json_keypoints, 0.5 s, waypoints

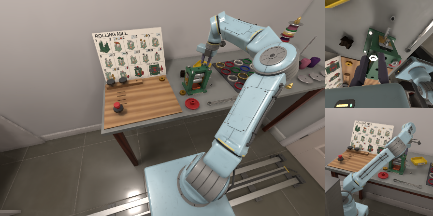R 583 -249 162, 0 0 -100, -83 -56 0, 25. Base. Camera 14 166 557, 61 -16 -78, -25 -97 0
{"arm": {"points": [582.2, -248.3, 281.6, 601.4, -236.0, 161.6, 564.1, -261.3, 161.6]}, "base": [0.0, 0.0, 0.000]}

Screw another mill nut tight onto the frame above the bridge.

{"arm": {"points": [586.7, -248.1, 281.5, 594.3, -241.1, 161.5, 580.5, -255.7, 161.5]}}
